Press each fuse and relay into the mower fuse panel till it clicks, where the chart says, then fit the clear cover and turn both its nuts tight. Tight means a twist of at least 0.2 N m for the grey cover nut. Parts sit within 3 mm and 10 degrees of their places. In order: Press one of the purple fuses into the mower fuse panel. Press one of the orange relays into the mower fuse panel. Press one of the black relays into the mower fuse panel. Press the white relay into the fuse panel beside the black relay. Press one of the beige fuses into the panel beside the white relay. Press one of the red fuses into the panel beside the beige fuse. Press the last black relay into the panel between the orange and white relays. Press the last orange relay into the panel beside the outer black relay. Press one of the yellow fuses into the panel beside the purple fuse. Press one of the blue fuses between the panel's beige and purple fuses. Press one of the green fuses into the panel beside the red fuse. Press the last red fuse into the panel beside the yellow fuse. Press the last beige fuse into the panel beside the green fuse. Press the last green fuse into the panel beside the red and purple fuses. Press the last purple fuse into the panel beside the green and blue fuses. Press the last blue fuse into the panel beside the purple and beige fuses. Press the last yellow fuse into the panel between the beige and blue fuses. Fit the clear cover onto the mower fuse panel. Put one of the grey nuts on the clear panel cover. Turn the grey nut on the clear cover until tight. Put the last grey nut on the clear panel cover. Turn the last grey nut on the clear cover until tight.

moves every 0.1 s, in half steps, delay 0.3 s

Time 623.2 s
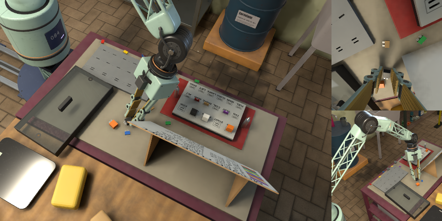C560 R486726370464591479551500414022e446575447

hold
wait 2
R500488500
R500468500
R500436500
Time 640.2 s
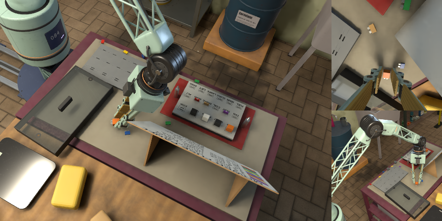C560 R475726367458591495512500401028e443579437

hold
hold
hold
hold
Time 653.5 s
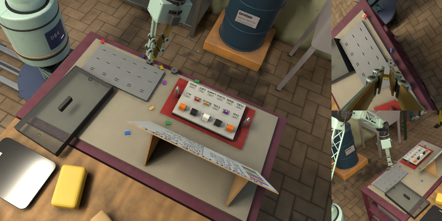C560 R507711431475594478580533550017e447558484

R587502440486428544500
R589504439487430549500
R592504438487430553500
R593504436486434555500
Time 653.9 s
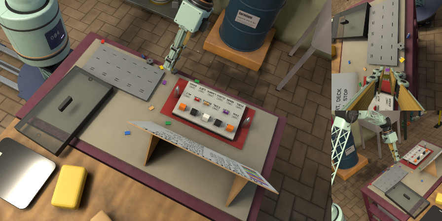C560 R523711419466585460534551579017e464572484

R595502435485438559500
R596502433484442560500
R595504435483448562500
R592502438481454563500
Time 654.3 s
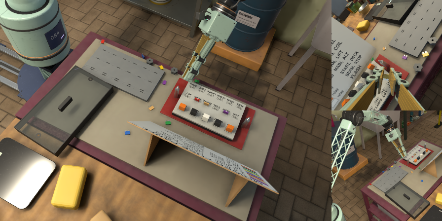C560 R541711406460569440476556580017e483592485

R589504439480460561500
R586504442480466559500
R578504445482472555500
R574506450482476551500
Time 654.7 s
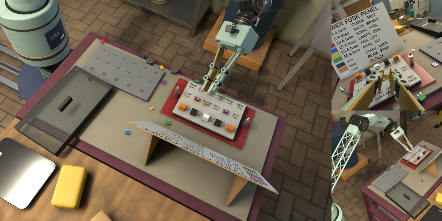C560 R560711393456546423432539562017e498619484

R566512455481482546500
R559520461483486541500
R544526470487490532500
R524522484488492519500
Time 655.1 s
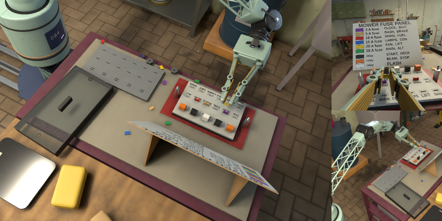C560 R574711383456527415415516550017e507640482

R509516495
R503510499
R502504501502498501500
R500500500
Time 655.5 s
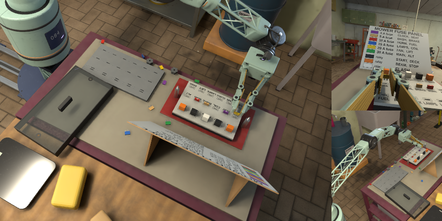C560 R582715377456511411410500544017e512667481

R500500500
R499504497
R497506497
R496508498
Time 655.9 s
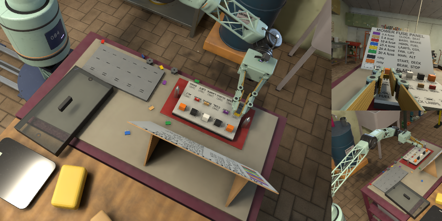C560 R583716377457510410410500543017e512665481

R498508499
R500510500
R500510500
R500512500
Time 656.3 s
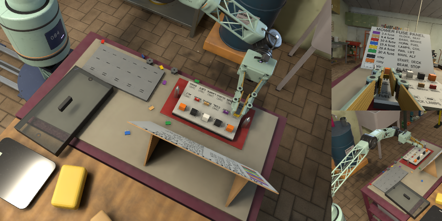C560 R582717377457510410410500543017e512666481

R500518500
R500524500
R500526500
R501526498
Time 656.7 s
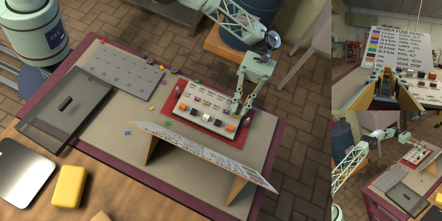C560 R582718377457510410410500543017e512668480

hold
hold
R499510497
R499502497504500500510
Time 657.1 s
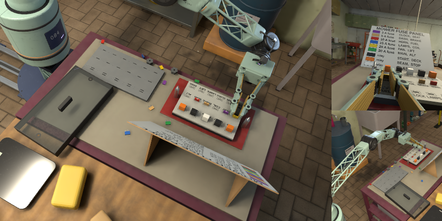C560 R582720377457508410410500543017e512670481

R499500497503500497508
hold
R500496500
R502496501502500501500
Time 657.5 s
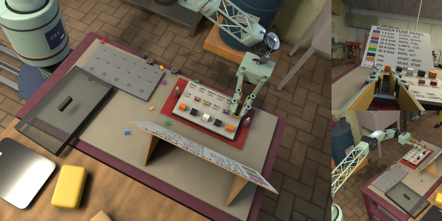C560 R582720377457509410410500543019e512669481

R500484500
R500466500
R500436500
R499412502
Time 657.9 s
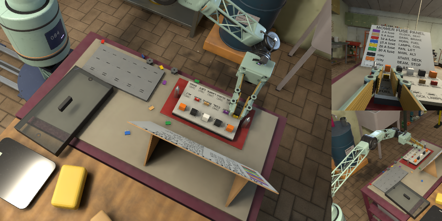C560 R582719377457510410410500543026e512667480

R488396504505502498500
R474398507510504497500
R450422512517508494500
R430452517523510492500
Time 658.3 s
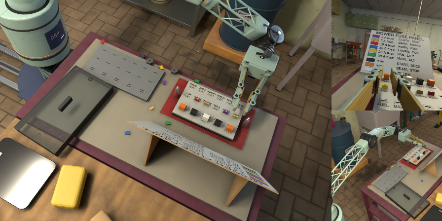C560 R582705377457510410410500543026e510654481

R412472520529514488500
R401488520535518484500
R392500521540522482500
R384504520543524479500
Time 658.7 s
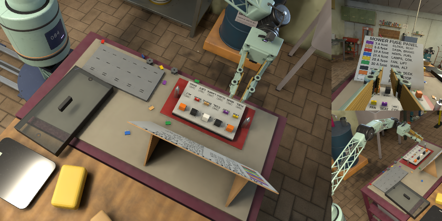C560 R571691380455522414411498546026e501627481

R377506517545526473500
R369504509545530469500
R366504500547534463500
R367506487546538460500
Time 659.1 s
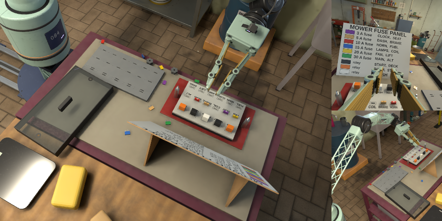C560 R549691384450547427417497555026e486600478

R369504473544540455500
R379504462540542456500
R390502451535542456500
R400504442531540456500
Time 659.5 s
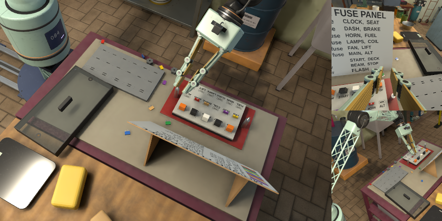C560 R525691384452572450427499569026e468581470

R408504435525538459500
R413502432521538459500
R422512432518538462500
R426524433514536465500
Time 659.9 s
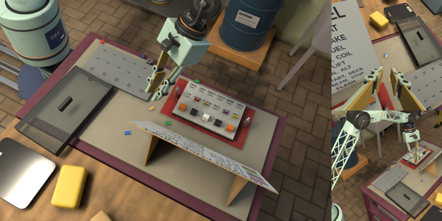C560 R502692375468593479449501586026e442566457

R443554444511530472500
R461582463505520483500
R482598482501510492500
R493600495499504497500
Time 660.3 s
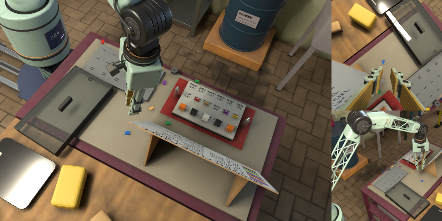C560 R483696360494600498476500597026e419560442

R500580500
R501554503
R502524501
R500510500
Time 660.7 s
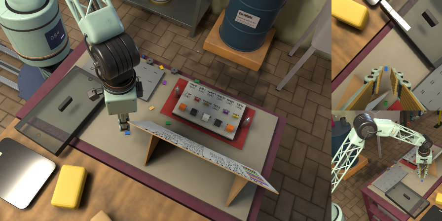C560 R479715357500600501483499599026e421566434

hold
hold
hold
R500506500
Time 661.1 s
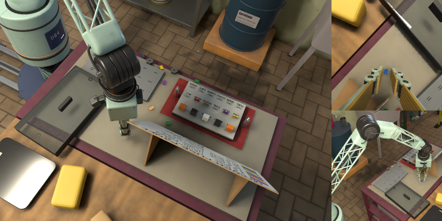C560 R479721357500600500483500599026e422568433

R500514500
R500524500
R500528500
R502526501
R502518501
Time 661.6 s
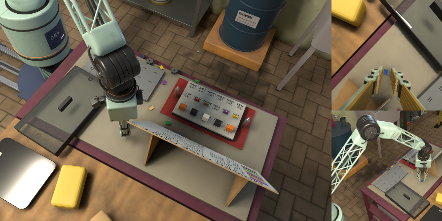C560 R479722357500600500483500599026e422569433

hold
hold
R498502499500500500488
hold
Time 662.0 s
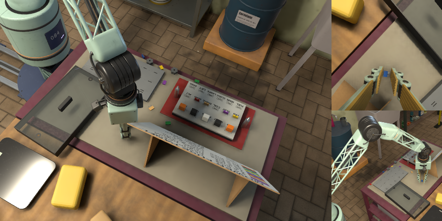C560 R480727357500600500483500599026e423570431

hold
hold
hold
hold
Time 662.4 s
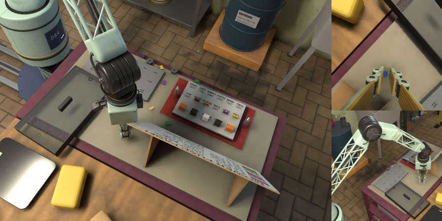C560 R479727357500600500483500599018e423570431

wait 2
R501498503500508500500
R500494504500520500500
R500494511500540500500
R498496514500556500500
